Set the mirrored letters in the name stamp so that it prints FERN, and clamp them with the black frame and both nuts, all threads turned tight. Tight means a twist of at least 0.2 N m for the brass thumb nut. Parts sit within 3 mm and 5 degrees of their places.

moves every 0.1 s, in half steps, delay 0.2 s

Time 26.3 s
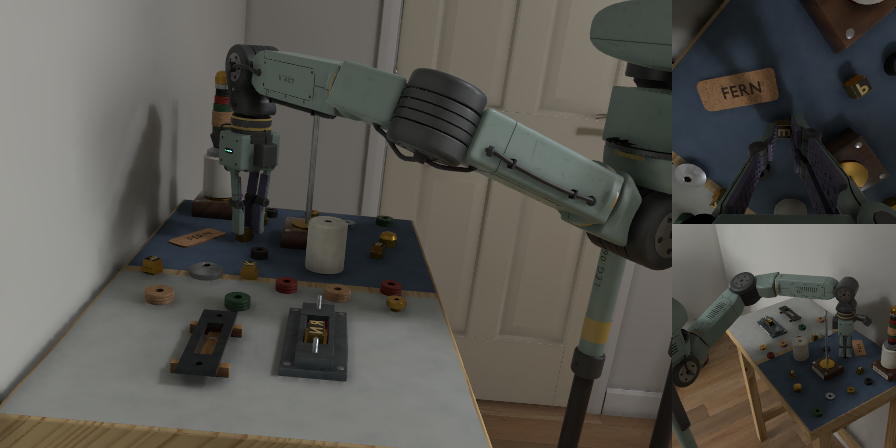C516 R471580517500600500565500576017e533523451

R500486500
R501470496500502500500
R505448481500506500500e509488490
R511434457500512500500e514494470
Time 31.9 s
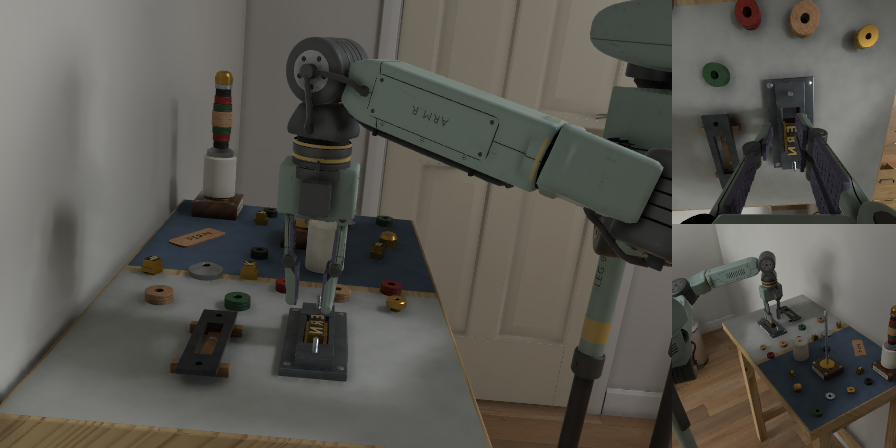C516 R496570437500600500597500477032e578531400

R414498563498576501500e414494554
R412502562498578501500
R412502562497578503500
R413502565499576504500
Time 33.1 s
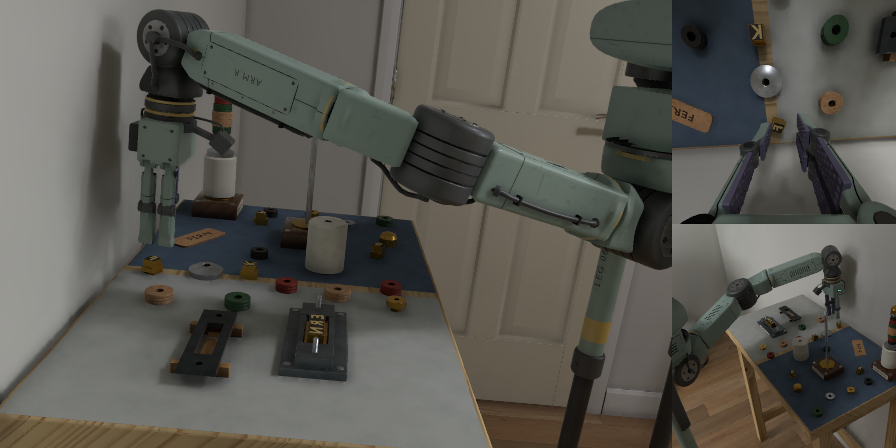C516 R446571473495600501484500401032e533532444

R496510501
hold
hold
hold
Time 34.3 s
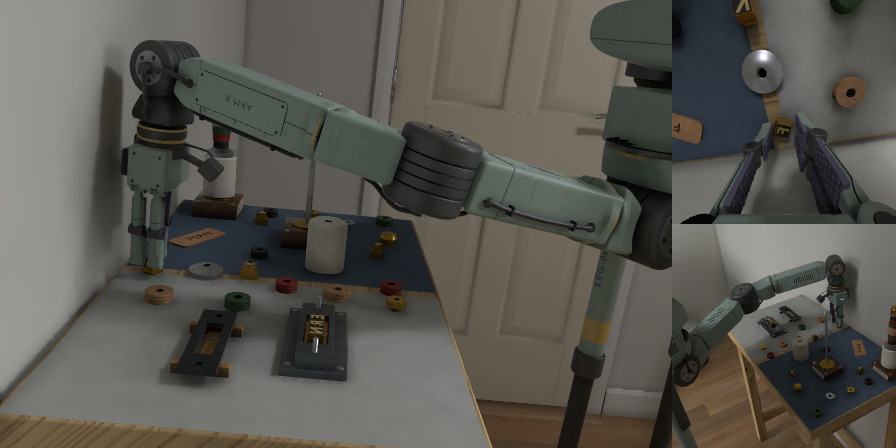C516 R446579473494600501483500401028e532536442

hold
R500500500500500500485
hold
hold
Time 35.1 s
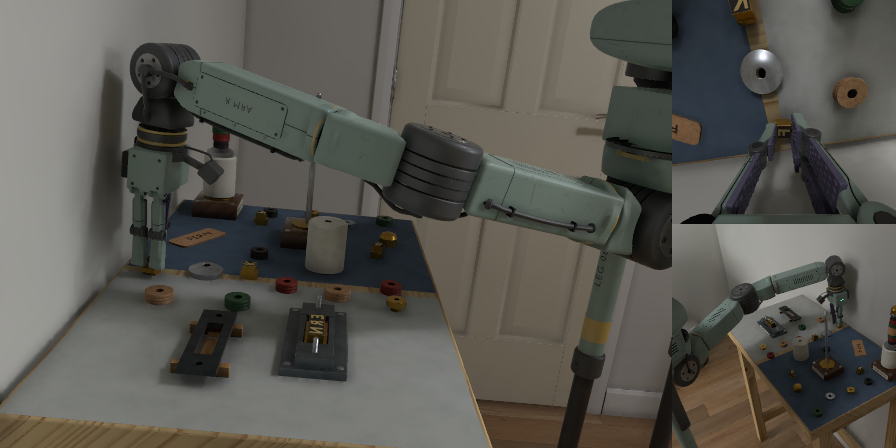C516 R446580473494600501483500401017e532537442

hold
R500486500
R502470499500498500500
R514446493500488500500
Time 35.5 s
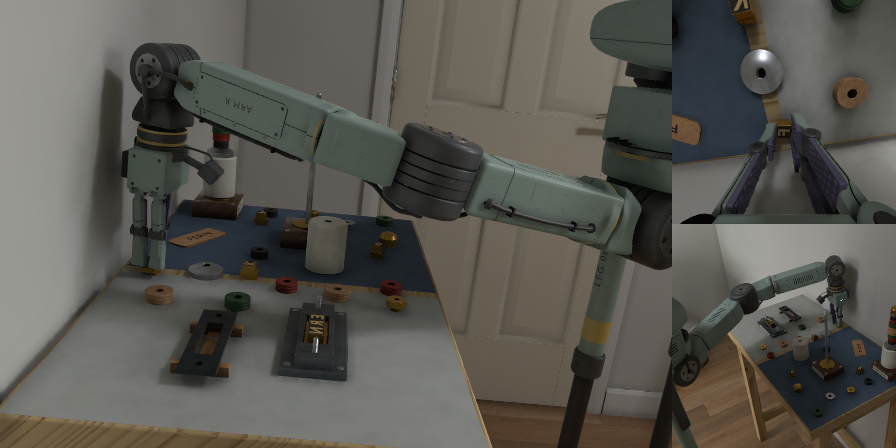C516 R446578473494600501483500401017e532536442

R529432483500474500500
R556444465500452500500
R581470450502434500500
R591488441502422500500
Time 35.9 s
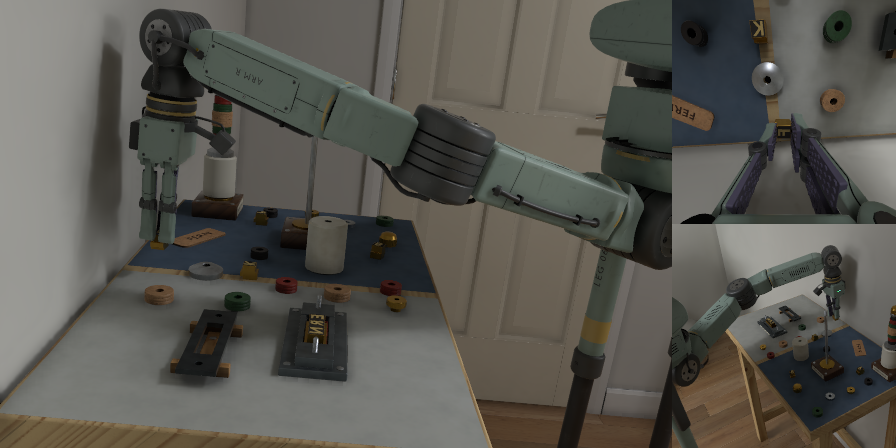C516 R452567469494600499502499400017e537530437

R593496441504420499500
R595502442504420499500
R595502442504420499500
R595500442504418499500
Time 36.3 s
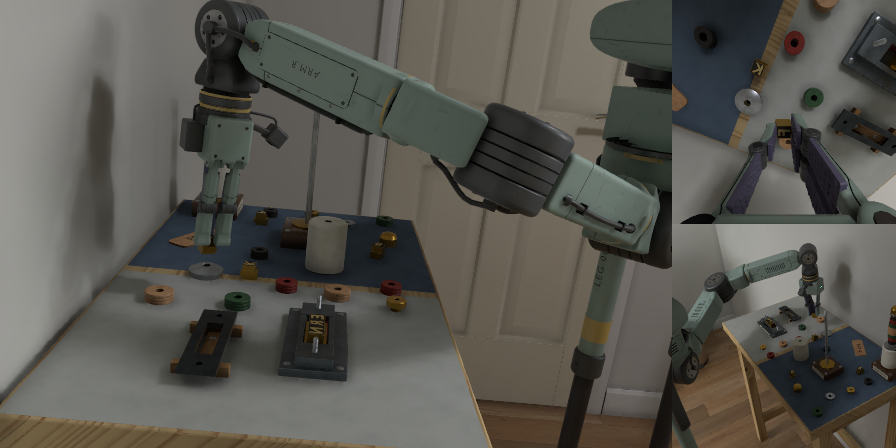C516 R472566457493600497557502418017e554527417

R591500443504420501500
R591502443503422503500
R586504446503426503500
R573510455501438502500
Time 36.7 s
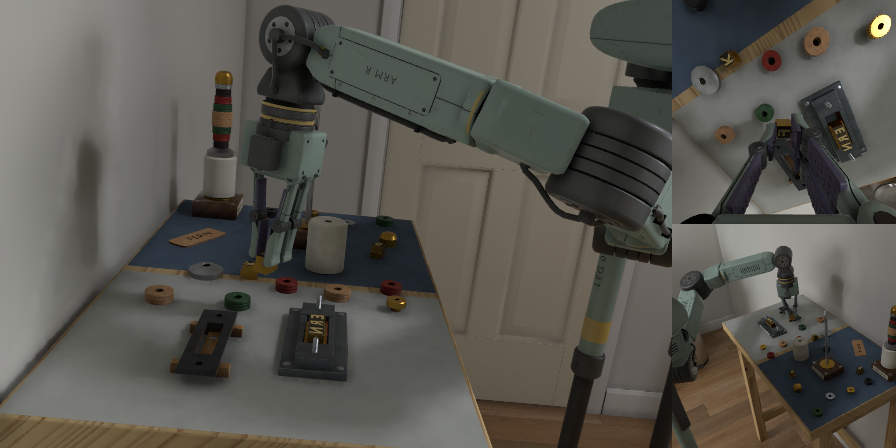C516 R494566443492600496595506470017e574524404

R556516467502452500500
R532520481502472500500
R513520491500488500500
R503512497
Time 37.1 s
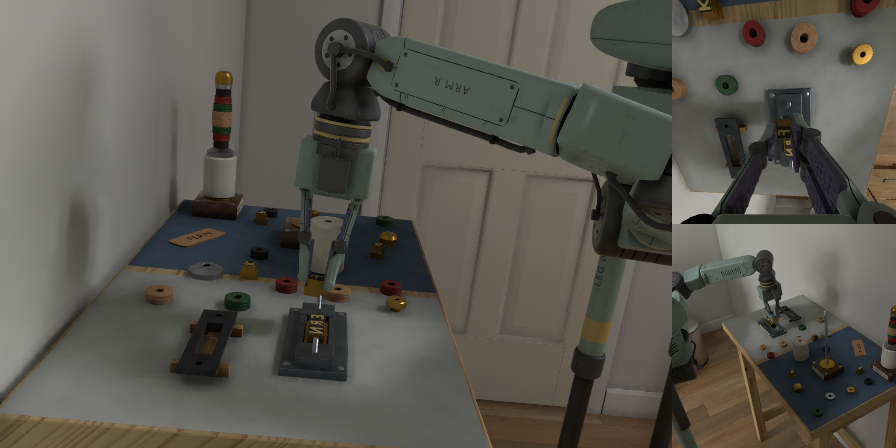C516 R504569438492600494600508498017e587524399

hold
R500500500500500500500
hold
R500500500502500500500
R500498500508500500500
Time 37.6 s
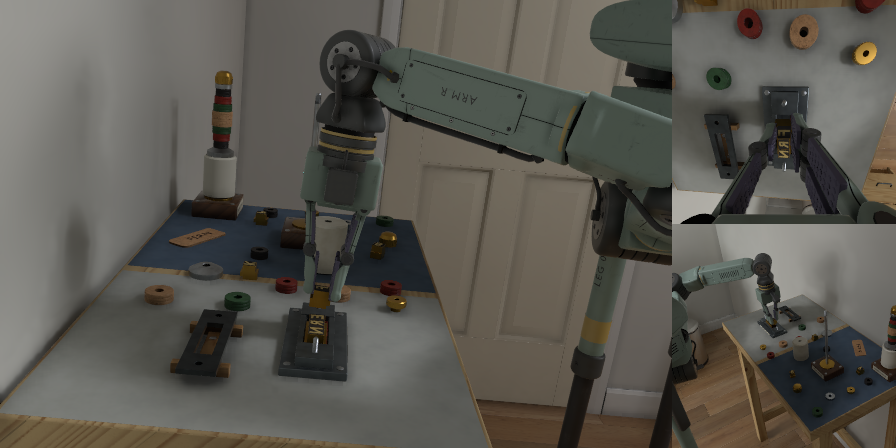C516 R505570437492600494600508500017e588524399

R500500498516500500500
R499500498519502499500
R500500498521502499500
R500500500518502501500
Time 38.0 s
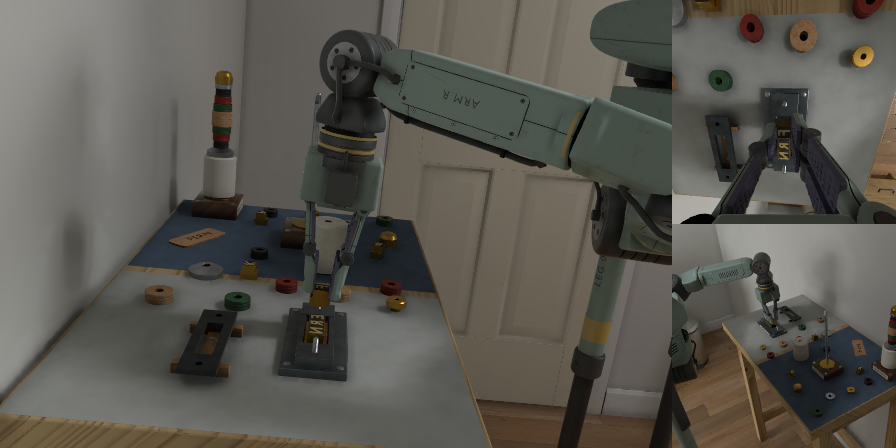C516 R505570437492600502600508500017e589528397

R500500498518500501500
R500500498519500499500
R500500498521502499500
R499500498520502501500
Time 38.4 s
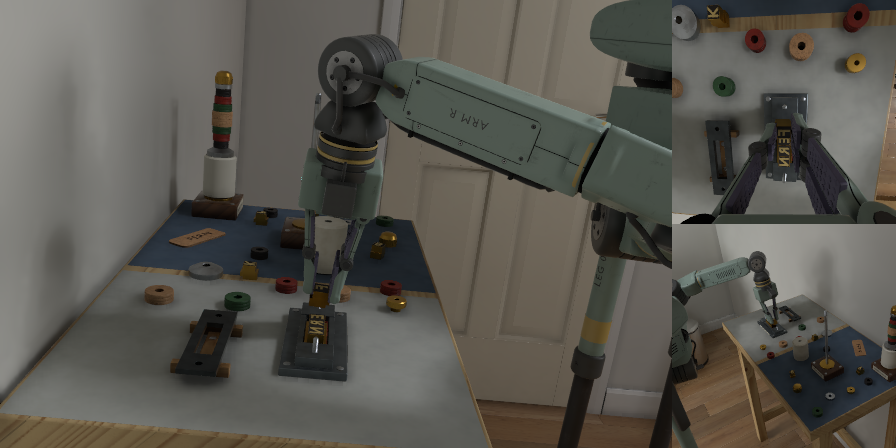C516 R505570437493598516600507500017e591534395

R500500498518502501500
R500500500519502499500
R500500500519500499500
R500504498
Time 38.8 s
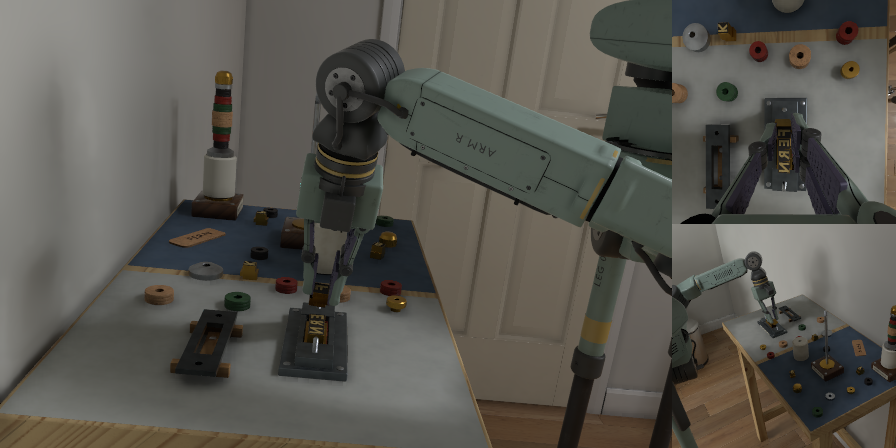C516 R505570436493594532600507500017e592540393

R500508498504500501500
R500510500
R500510500
R499508496
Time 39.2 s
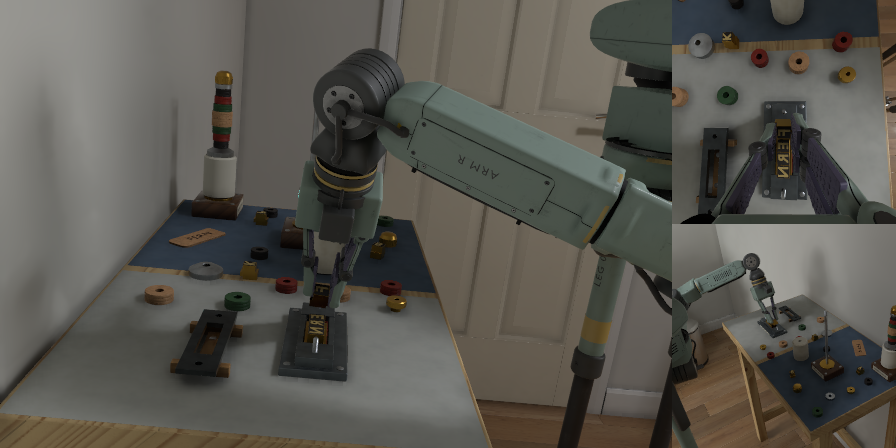C516 R505571436493592537600507500017e592543393

R500508494
R501510494
R500510498
R498510500
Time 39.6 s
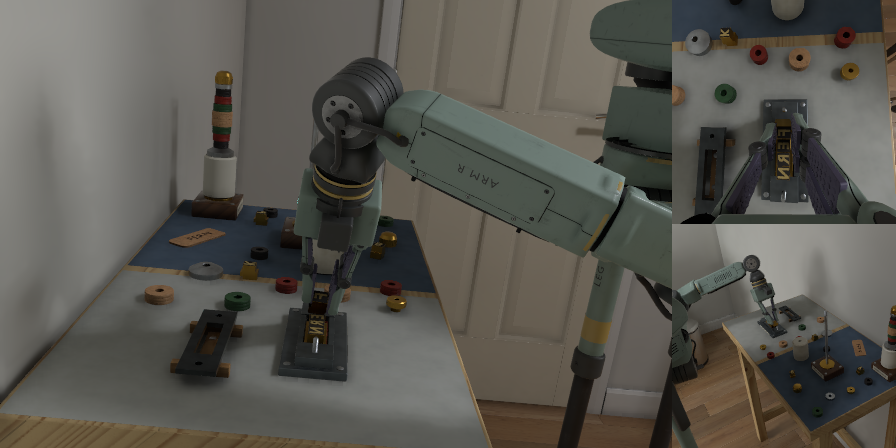C516 R505573435493593537600507500017e593544392

R496510501499500498500
R496510501500500494500
R496510501501500490500
R496514501501500490500
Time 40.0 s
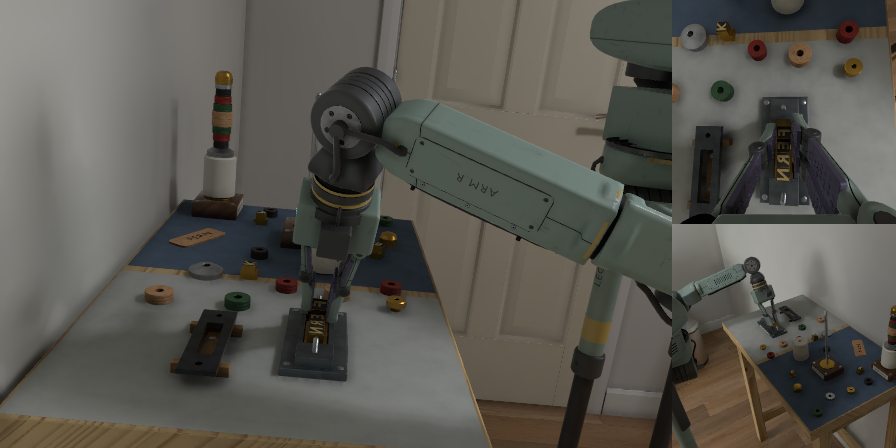C516 R504575435495593537600505500017e592544393

R496518501500500494500
R500500500500500502500
hold
hold
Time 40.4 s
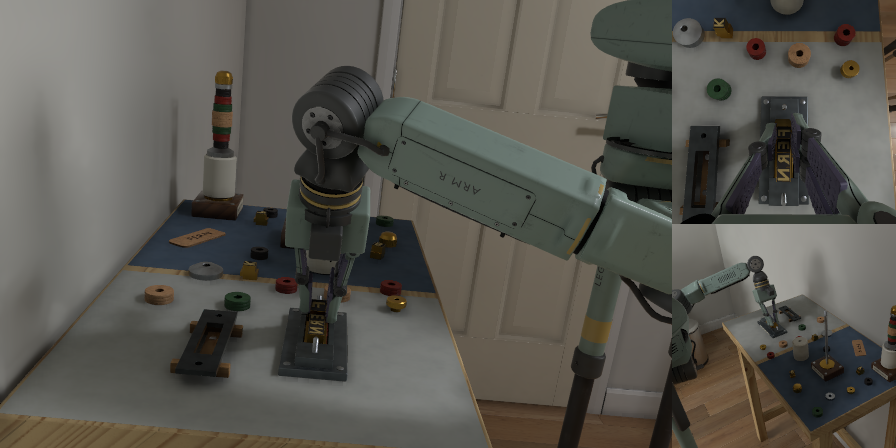C516 R504575435499593538600501500017e589544393

hold
hold
hold
R500502502498500500500
R499504504499500498500
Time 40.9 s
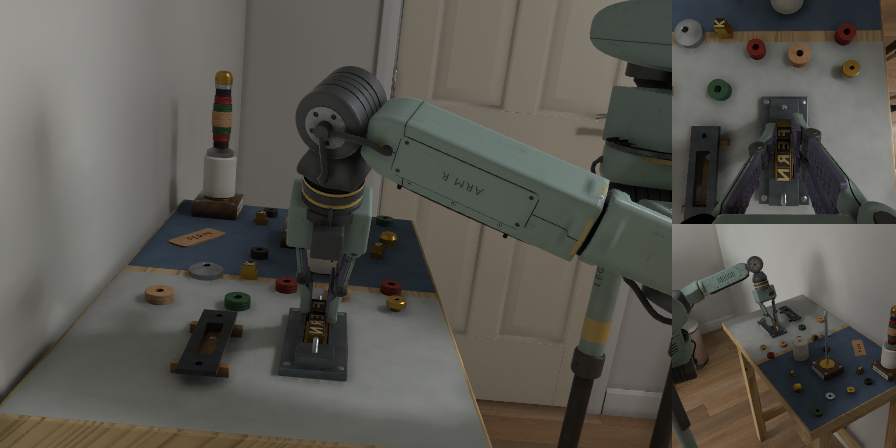C516 R504575435498593538600502500017e590544393

R497510503499500496500
R497514503
R497518503
hold
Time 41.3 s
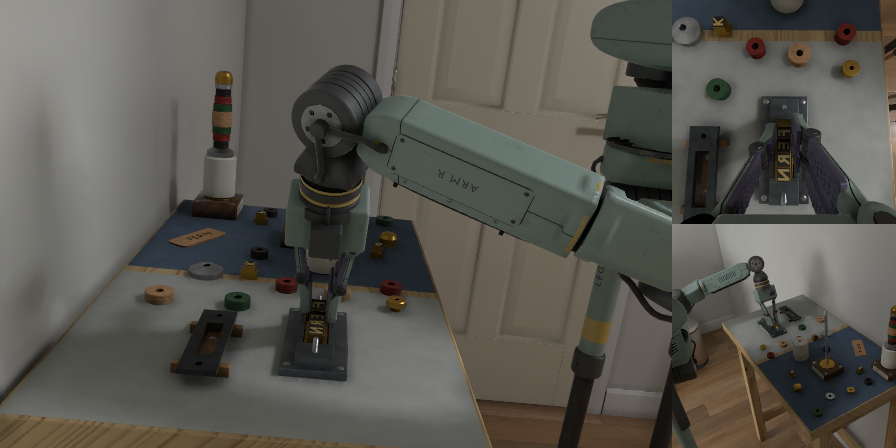C516 R504575435500593537600500500017e589543394

hold
R499514504
R501502504499500504500
R503488505498500508500
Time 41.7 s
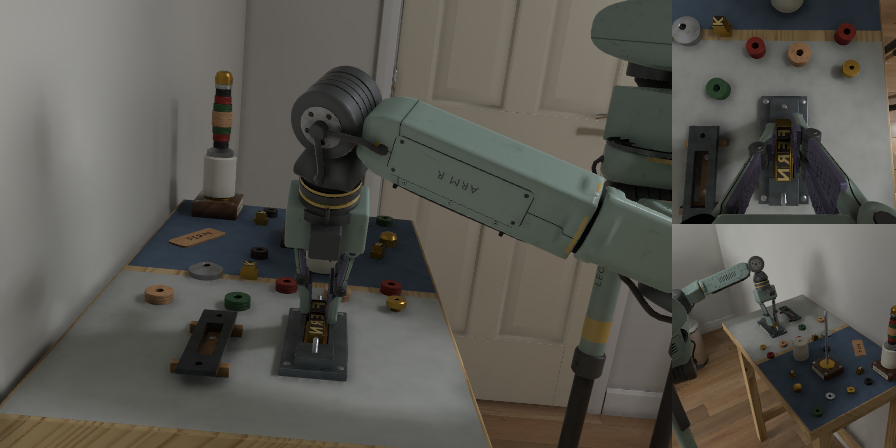C516 R504576435500593537600500500017e589543394

R504480507499500510500
R505478505499500510500
R501482504
R500484502
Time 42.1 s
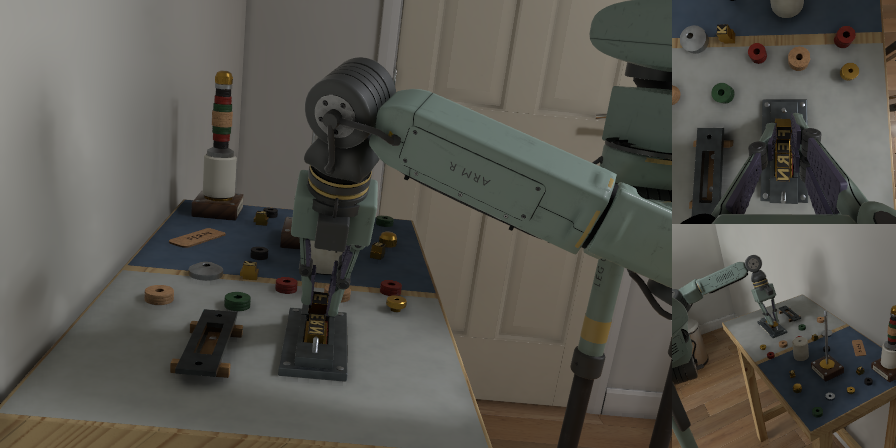C516 R505572436493593536600507500017e592543393

R500488502
hold
hold
hold
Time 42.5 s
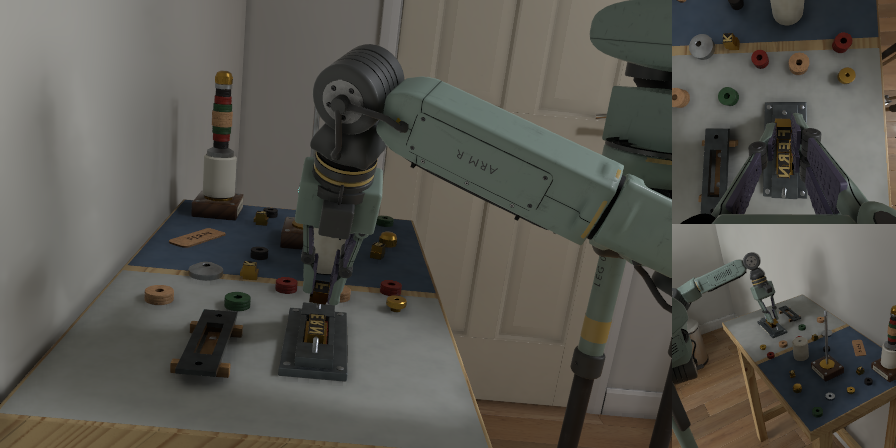C516 R505570437493593536600507500017e592541393

R500500500496500501500
R500500500487500501500
R500500502482498499500
R501500504480498499500
R501500504479498501500
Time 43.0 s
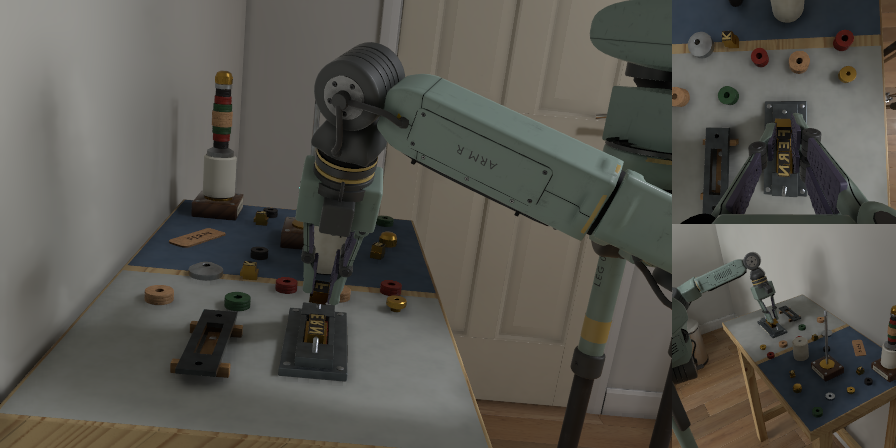C516 R505570437493595530600508500017e591538394

R500498502477498500500
R500498502480498499500
R500500502480500499500
R502502500484500500500
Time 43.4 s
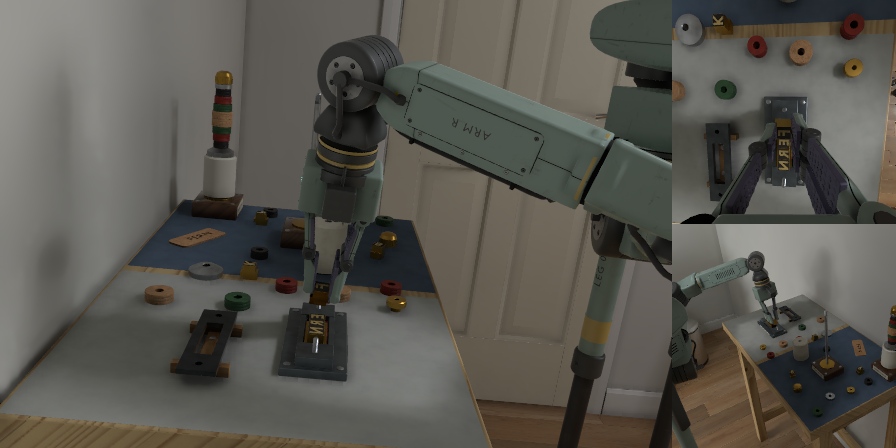C516 R504570437493599515600507500017e590532396

R500504500
R500508500
R500510500
R500510498
